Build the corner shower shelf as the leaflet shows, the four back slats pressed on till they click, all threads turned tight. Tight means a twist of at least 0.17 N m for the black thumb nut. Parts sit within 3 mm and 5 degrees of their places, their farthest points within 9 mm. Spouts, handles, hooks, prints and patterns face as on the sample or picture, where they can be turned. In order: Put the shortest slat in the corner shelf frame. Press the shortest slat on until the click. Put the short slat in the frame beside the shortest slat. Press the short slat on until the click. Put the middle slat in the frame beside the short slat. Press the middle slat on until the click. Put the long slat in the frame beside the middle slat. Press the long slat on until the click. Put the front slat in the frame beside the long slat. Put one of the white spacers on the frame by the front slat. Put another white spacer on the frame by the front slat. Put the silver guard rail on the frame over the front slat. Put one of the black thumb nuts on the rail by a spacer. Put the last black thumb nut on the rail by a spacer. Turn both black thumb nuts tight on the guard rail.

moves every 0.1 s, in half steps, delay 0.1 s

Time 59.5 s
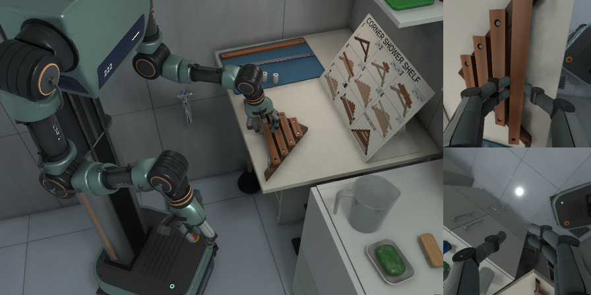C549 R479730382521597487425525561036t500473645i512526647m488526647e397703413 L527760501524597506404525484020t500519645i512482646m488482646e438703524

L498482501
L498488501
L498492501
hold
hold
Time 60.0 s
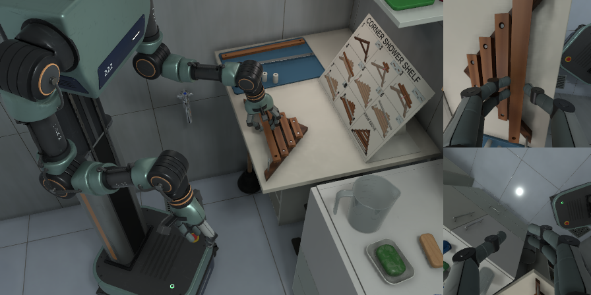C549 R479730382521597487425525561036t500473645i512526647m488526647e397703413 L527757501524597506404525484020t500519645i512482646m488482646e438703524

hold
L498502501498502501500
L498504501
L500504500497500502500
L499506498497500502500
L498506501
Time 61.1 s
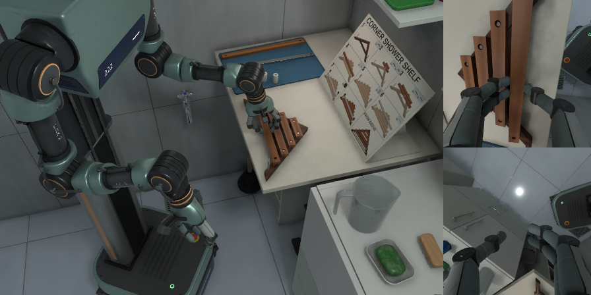C549 R479730382521597487425525561036t500473645i512526647m488526647e397703413 L527761501522597504404523485020t500519645i512482646m488482646e440703526

Lt500492497
Lt500494498i500503499m500503499
Lt500493498m500504499
Li500504499
Lt500495498i500503499m500503499
L498502501t500498500i500501500m500501500
Lt500501500i500499500m500499500
Lt500503500i500498500m500498500
L498500501t500504500i500496500m500496500
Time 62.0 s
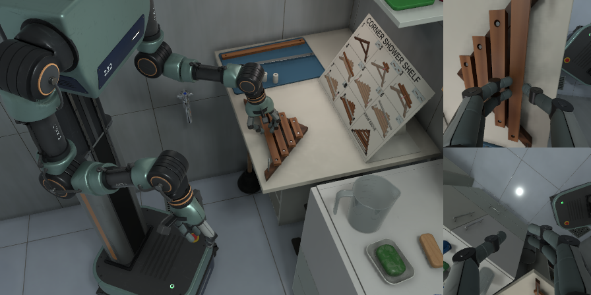C549 R479730382521597487425525561036t500473645i512526647m488526647e397703413 L527761501523597504404523485016t500517645i512484645m488484645e440703526

L500492500499500508500t500504500i500495500m500495500
L500482500498500514500
L497482500497502520500t500503500i500497501m500497501
L490488500495502521500i500497501m500497501
L482494499497500520500t500502500
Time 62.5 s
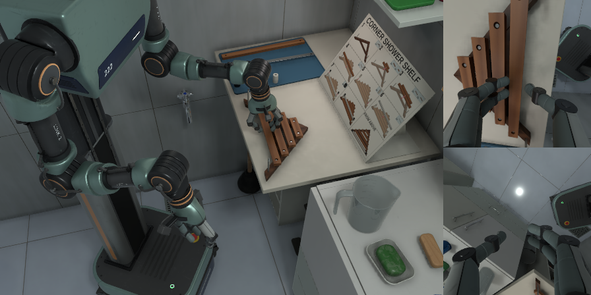C549 R479730382521597487425525561036t500473645i512526647m488526647e397703413 L527759501510600501402510485026t500522645i512479646m488479646e446703527

L476498498497500517500t500502500
L478504497498500511500
L487508499
L492514499
L496516501i500499500
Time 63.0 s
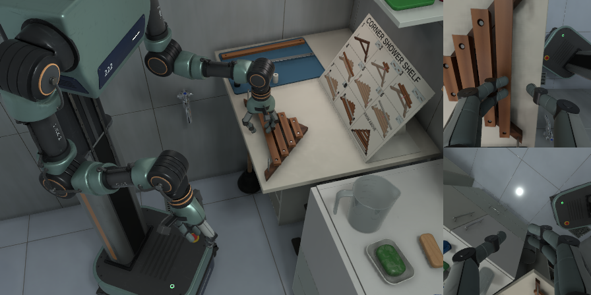C549 R479730382521597487425525561036t500473645i512526647m488526647e397703413 L523760500502600500401502485029t500524645i512478646m488478646e447703527

L496520501
L496526501i500498501m500498501
L494526499i500497502
L493526500i500496503m500496503
Li500495503m500495503
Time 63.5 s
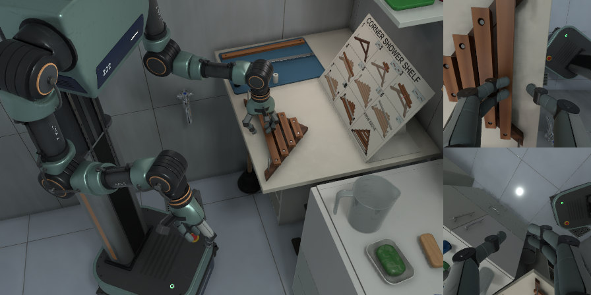C549 R478730382522597487425525561036t500473645i512526647m488526647e397703413 L523761500504600501401504485027t500524645i512480644m488480644e447703527

Li500494504m500494504
hold
Li500493504m500493504
L493524500i500494503m500494503
L494510499t500497499i500499501m500499501
L496494501t500493498i500502500m500502500
L498476507499498506500t500490497i500506499m500506499
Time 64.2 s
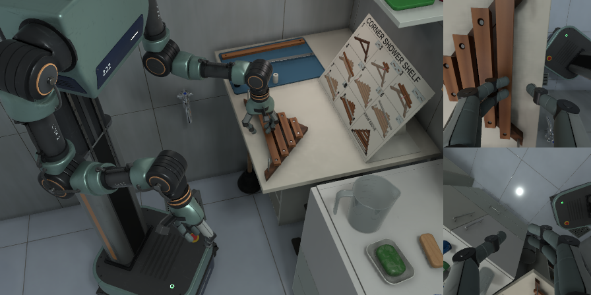C549 R479730382521597487425525561036t500473645i512526647m488526647e397703413 L523760500503600501401504485028t500523645i512478646m488478646e446703527

L500458517500494503500
L502462550500482500500t500505502i500497501m500497501
L504476584499470498500
L508490598499464498500
L510498602500462500500
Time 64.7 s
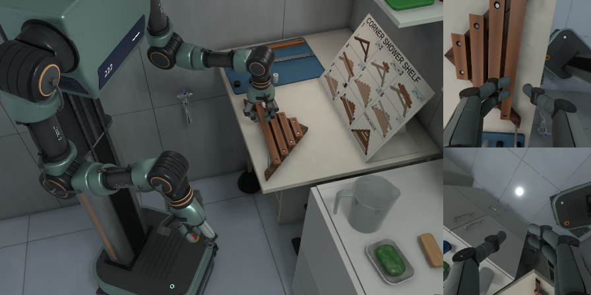C549 R479730382521597487425525561036t500473645i512526647m488526647e397703413 L524753512502600501405502469025t500521645i512479646m488479646e449700546

L510500594500464500500
L508498591502462499500
L506498585502462499500
L506498582502464499500
L506498582502464499500
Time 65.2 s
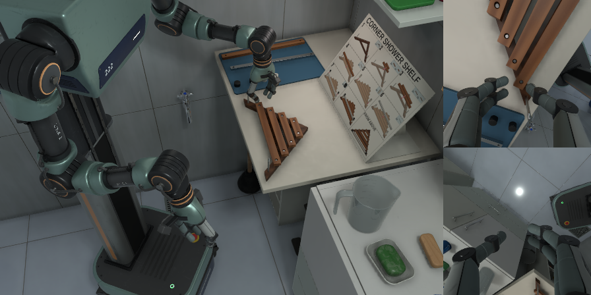C549 R479730382521597487425525561036t500473645i512526647m488526647e397703413 L526753537502600502421503439028t500523645i512478646m488478646e453688571

L507498580499464498500
L508498581500462497500
L506498582502462499500
L505498581502462499500
L505498578502464499500
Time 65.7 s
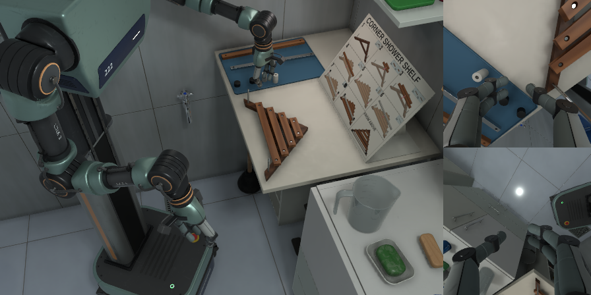C549 R479730382521597487425525561036t500473645i512526647m488526647e397703413 L529753559502600504446504416028t500523645i512478646m488478646e457672588

L505498578502464499500
L506498582502464499500
L507498584502462499500
L506498582500462500500
L507498584500464500500
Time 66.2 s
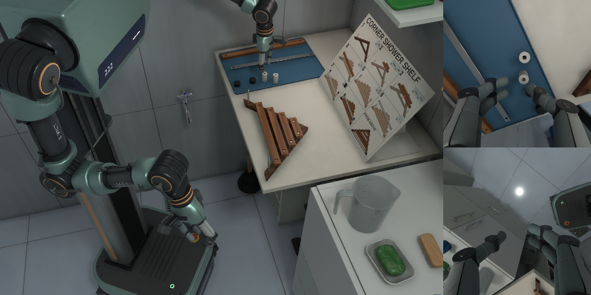C549 R479730382521597487425525561036t500473645i512526647m488526647e397703413 L531754581501600505478505403028t500523645i512478646m488478646e461660595

L507498587503464500500
L506498590503464500500
L507498594502464499500
L508506596502464499500
L508516591503466500500
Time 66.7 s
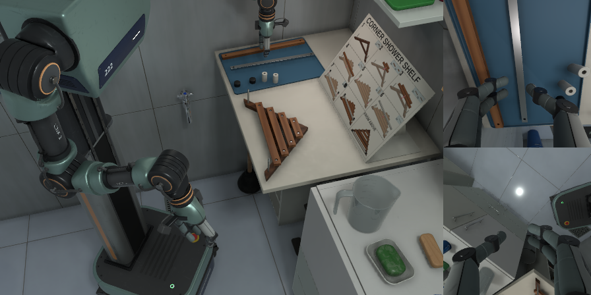C549 R479730382521597487425525561036t500473645i512526647m488526647e397703413 L533754605499600506511506401028t500523645i512478646m488478646e465659594

L503530558503478500500
L499536523502490499500
L497524502
L499508498
hold
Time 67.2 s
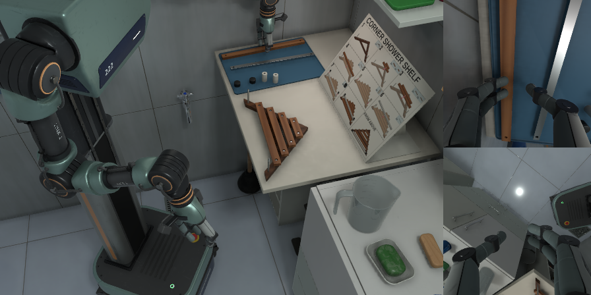C549 R479730382521597487425525561036t500473645i512526647m488526647e397703413 L534761616498600506525506403028t500523645i512478646m488478646e468666588

hold
hold
hold
hold
L495496496
hold
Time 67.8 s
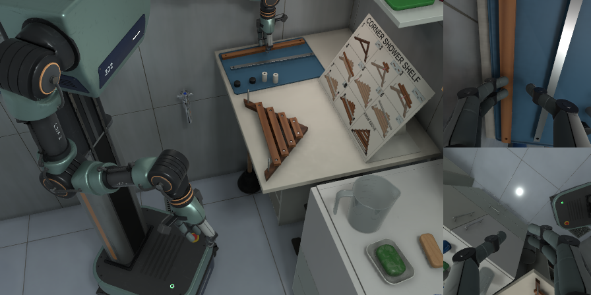C549 R479730382521597487425525561036t500473645i512526647m488526647e397703413 L534761616498600506525507403028t500523645i512478646m488478646e468666588

L498496497
hold
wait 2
L497506500
L499514498
L499514498
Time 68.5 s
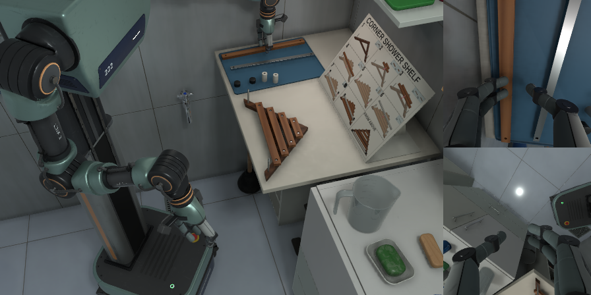C549 R479730382521597487425525561036t500473645i512526647m488526647e397703413 L534762615498600506525506403028t500523645i512478646m488478646e469668587

L498508497
L499504488
L500504480
L502502476
L502502479500500500500
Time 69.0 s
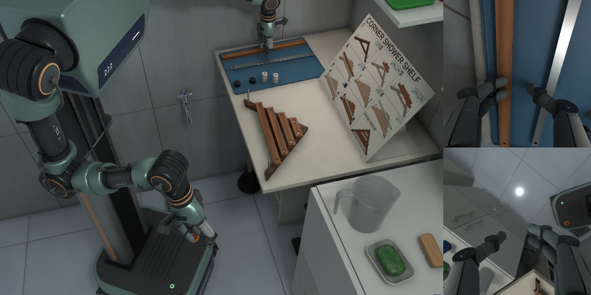C549 R479730382521597487425525561036t500473645i512526647m488526647e397703413 L535763613499600507525507403029t500523645i512477646m488477646e469669586

L499502486m500501501
hold
L494494505497500500500i500501501
L492486516
L490484530494500499500
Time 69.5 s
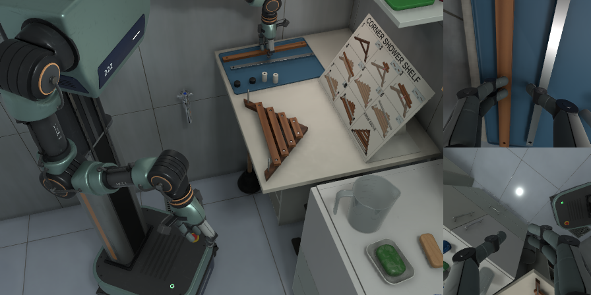C549 R479730382521597487425525561036t500473645i512526647m488526647e397703413 L535763612498600507525507403029t500523645i512478647m488478647e468668587

L488488531
L491494522497500500500i500500499
L494496509
hold
Li500499500
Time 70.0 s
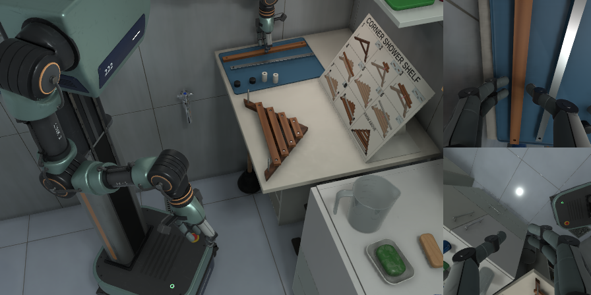C549 R479730382521597487425525561036t500473645i512526647m488526647e397703413 L534762617499600504525504403028t500523645i512478646m488478647e469667588

hold
hold
L498506497
L498514497499500498500
L499514496
L499510498
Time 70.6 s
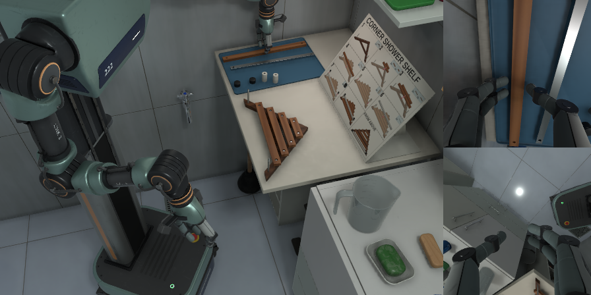C549 R479730382521597487425525561036t500473645i512526647m488526647e397703413 L534764617499600503525503403028t500523645i512478646m488478647e470668586

L498506497
L496502498
hold
L497498500
hold
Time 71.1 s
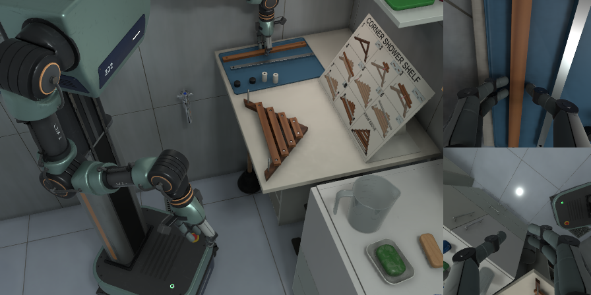C549 R479730382521597487425525561036t500473645i512526647m488526647e397703413 L534765617499600503525503403028t500523645i512478646m488478647e471669585

hold
L497498500t500496500i500504500m500505499
Lt500495500m500506499
Lt500495500i500505500
Lt500499500i500505500m500502500
L499494498t500501500i500501500m500499500
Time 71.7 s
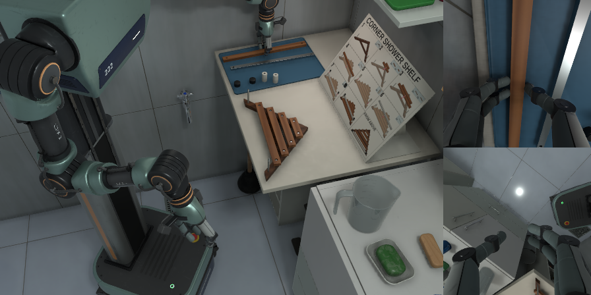C549 R479730382521597487425525561036t500473645i512526647m488526647e397703413 L534765617499600503525503403022t500520646i512481647m488481647e471669585

L498490497500502500500t500496498i500502499m500503499
L500474490500506500500t500492497i500503498m500505498
L501458477500510500500t500489497i500505498m500507498
L504454445500522500500i500505499
L507460415500534500500i500504499m500504499
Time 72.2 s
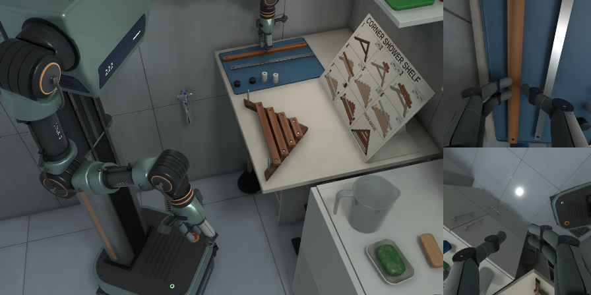C549 R479730382521597487425525561036t500473645i512526647m488526647e397703413 L535759611499600504516504401009t500512643i512486645m488487645e467664590

L508468407500538500500t500505502i500498501m500497501
L510472408500540500500t500502502i500499501m500499501
L507480432500530500500t500505502i500497501m500497501
L502490469t500499500i500501500m500501500
L498496494t500495498i500504499m500504499
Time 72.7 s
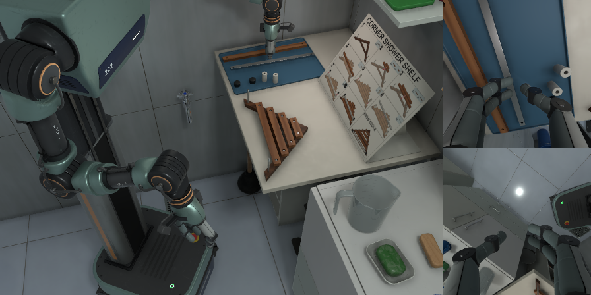C549 R479730382521597487425525561036t500473645i512526647m488526647e397703413 L538753592500600504489504401012t500514645i512485646m488486646e464662592

Lt500492497i500505498m500505498
Lt500494498i500504499
L495500514500496500500t500500499i500499500m500499500
L493502535500488500500t500510502i500493502m500492502
L490506554500478500500t500515503i500488502m500488502
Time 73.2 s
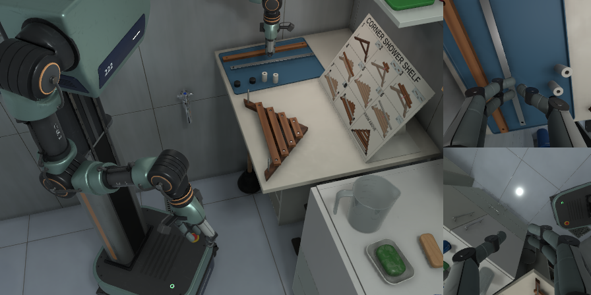C549 R479730382521597487425525561036t500473645i512526647m488526647e397703413 L537754596500600504493504400005t500510643i512488645m488488645e465662593

L487510569500472500500t500514503m500489502
L487512574499468498500
L487512574502468499500
L490514557502474499500
L494518532500484500500
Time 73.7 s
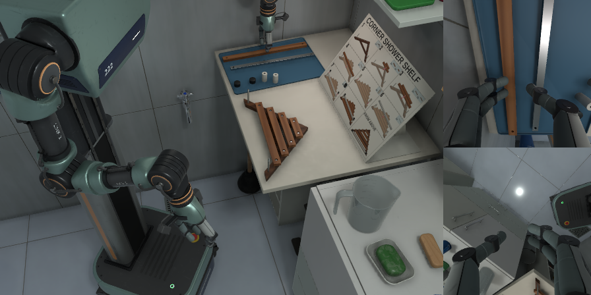C549 R479730382521597487425525561036t500473645i512526647m488526647e397703413 L534757614499600504519504402029t500524646i512477647m488478647e467663591

L495512514500492500500
L496504505
hold
hold
hold
L498512501
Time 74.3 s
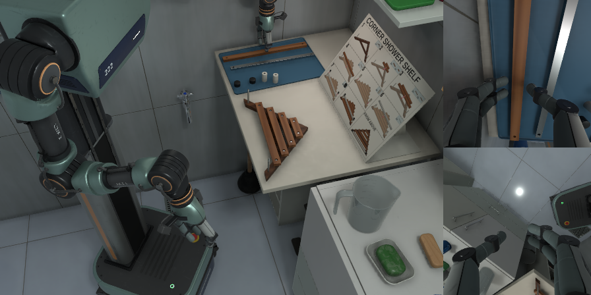C549 R479730382521597487425525561036t500473645i512526647m488526647e397703413 L534760616499600503523504403030t500524646i512477647m488477647e468665589

L498526501
L499526498
L499516498
L497508500
hold
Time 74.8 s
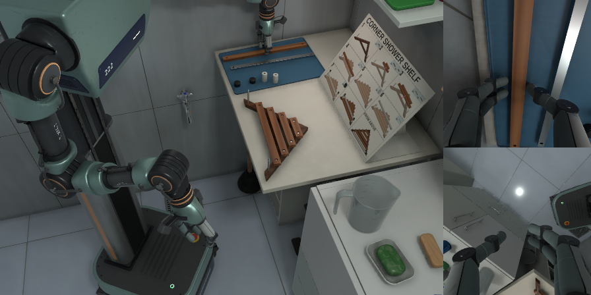C549 R479730382521597487425525561036t500473645i512526647m488526647e397703413 L534765617499600503523503403030t500524646i512477647m488477647e471669585

L497498500
hold
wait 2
L497498500t500494500i500505500m500505500
hold
Li500505500m500505500
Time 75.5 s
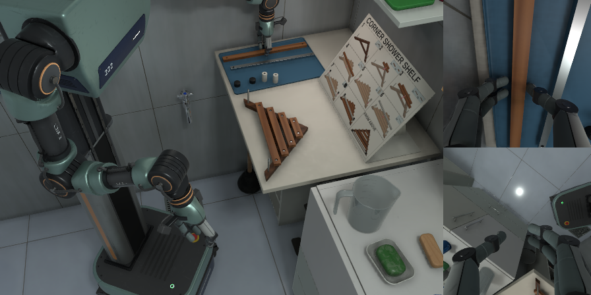C549 R479730382521597487425525561036t500473645i512526647m488526647e397703413 L534766617499600503523504403023t500520646i512480647m488480647e471669585

Lt500497500i500505500m500505500
Lt500497499i500502499m500502499
Lt500493497i500504498m500504498
Lt500490496i500506498m500506498
L498492497i500506498m500506498
L500474490502504499500i500507498m500507498
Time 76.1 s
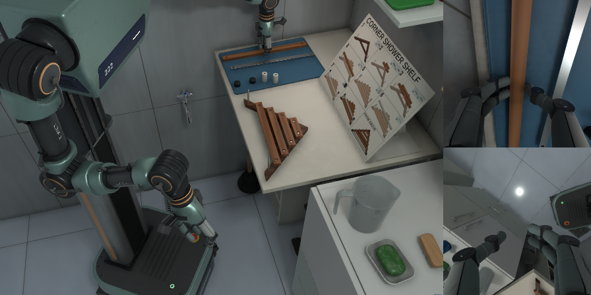C549 R479730382521597487425525561036t500473645i512526647m488526647e397703413 L534765617499600503523504403020t500518645i512481647m488481647e471669585

L501456477502510499500
L504454445500522500500
L507458415500534500500
L510466406500538500500
L510470408498540501500
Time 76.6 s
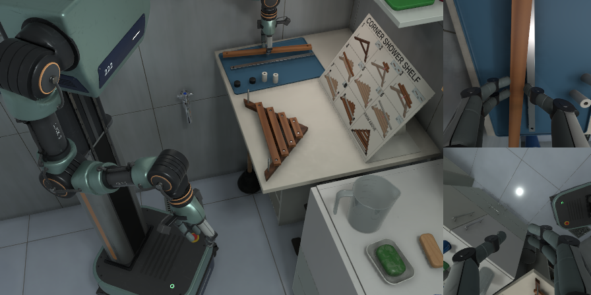C549 R479730382521597487425525561036t500473645i512526647m488526647e397703413 L536756601500600505501505400020t500518645i512482646m488482647e465662592

L511474410498540501500
L510474413497540500500
L510474416499540498500
L508474420500538500500
L508474417500538500500
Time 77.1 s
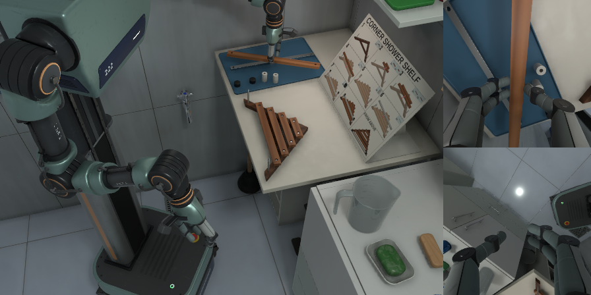C549 R479730382521597487425525561036t500473645i512526647m488526647e397703413 L540749579502600504465504406020t500518645i512482646m488482647e464665590

L510474418500540500500
L510476418500540500500
L510474416498540501500
L509474414498538501500
L510472408500540500500
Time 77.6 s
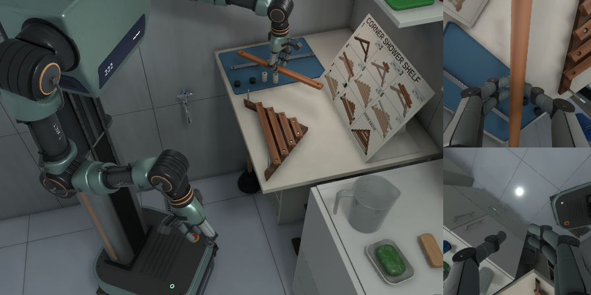C549 R479730382521597487425525561036t500473645i512526647m488526647e397703413 L543743557502600503433504425020t500518645i512482646m488482647e466676581

L510472406500538500500
L510472406500536500500
L510476418500526500500
L506482441500514500500
L500488470
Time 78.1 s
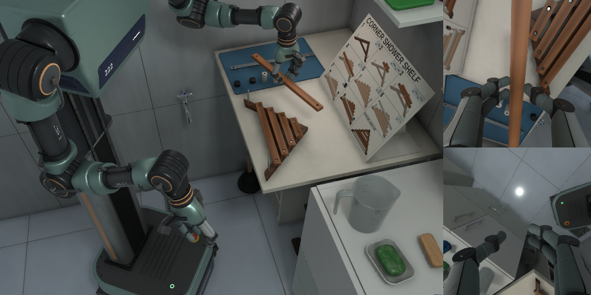C549 R479730382521597487425525561036t500473645i512526647m488526647e397703414 L546737535503600502416504446020t500518645i512482646m488482647e471688563

hold
L498498501499500498500
hold
hold
hold
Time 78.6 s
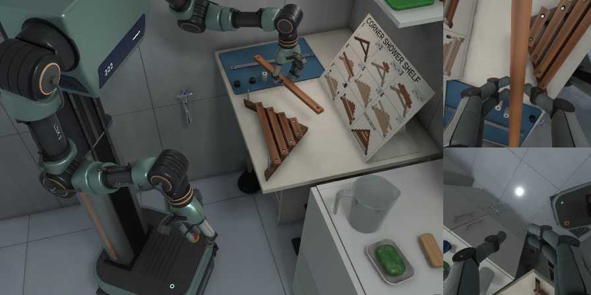C549 R479730382521597487425525561036t500473645i512526647m488526647e397703414 L546737534503600502416504446020t500518645i512482646m488482647e471689562

hold
B496498500
B486491500
B473483500
L486490498 B462476500
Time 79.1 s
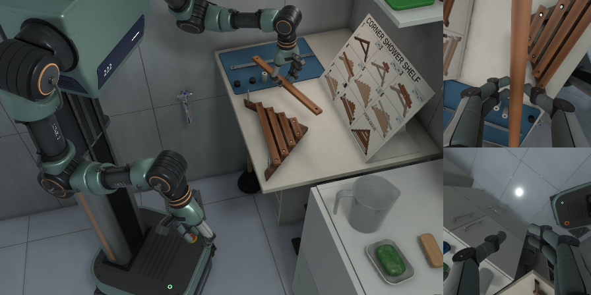C549 R475730381520597487425524561036t500473645i512526647m488526647e390703412 L542738533503600502416503446020t500518645i512482646m488482647e464689561

B456473499
B456472499
B464477500
B476485500
B491495500
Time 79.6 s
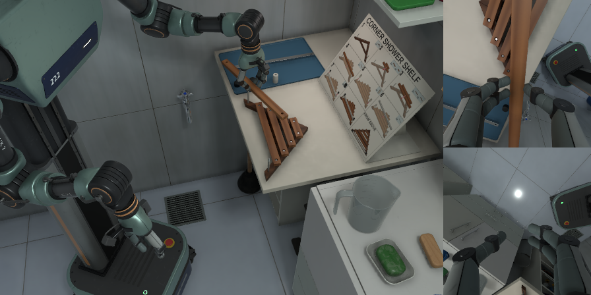C549 R447730375522597487425525561036t500473645i512526647m488526647e367703407 L514736527504600502416505446020t500518645i512482646m488482647e441689556

hold
hold
hold
hold
hold
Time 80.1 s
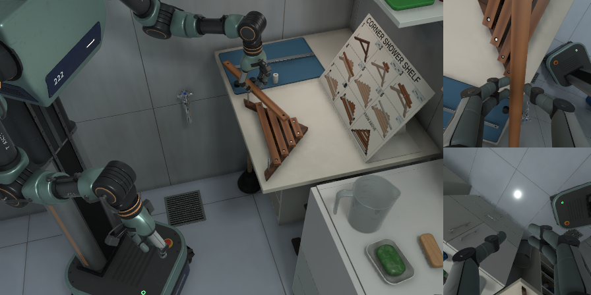C549 R451730376521597487425524561036t500473645i512526647m488526647e367703407 L518737528503600502416504446020t500518645i512482646m488482647e442689556

hold
hold
hold
hold
L499498496
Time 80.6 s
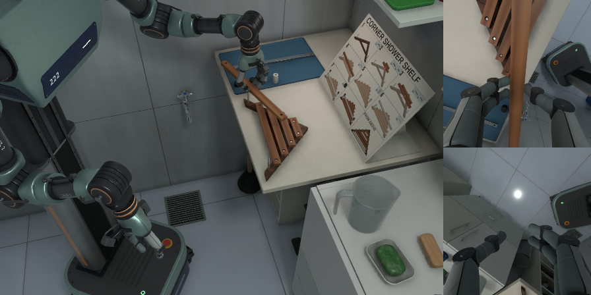C549 R450730376521597487425525561036t500473645i512526647m488526647e367703407 L517737528503600502416504446020t500518645i512482646m488482647e441689556

L498500477500508500500
L500504456500516500500
L505510436500526500500
L509514424500534500500
L511514417500540500500
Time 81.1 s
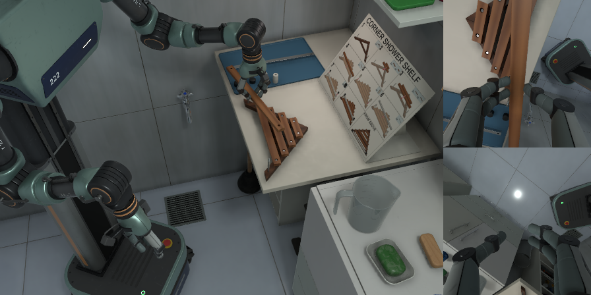C549 R449730376521597487425525561036t500473645i512526647m488526647e367703407 L518739515503600501408503462020t500518645i512482646m488482647e443694542

L509514421502538499500
L507512435502528499500
L503508450500520500500
L501508472
L498510491
